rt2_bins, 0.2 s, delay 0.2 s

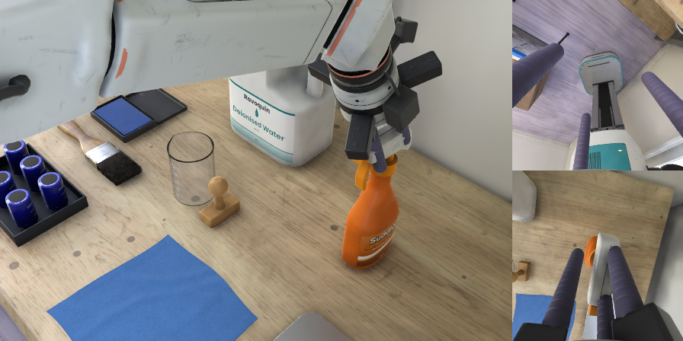R 612 -845 195, 29 -31 -91, 18 -91 37, 37. L 511 -65 284, 0 0 -100, 0 -100 0, 116. Camera 57 -697 664, 74 1 -68, 1 -100 0

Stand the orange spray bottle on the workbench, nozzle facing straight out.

0 128 128 128 128 128 128 255 128 128 128 128 128 128 0
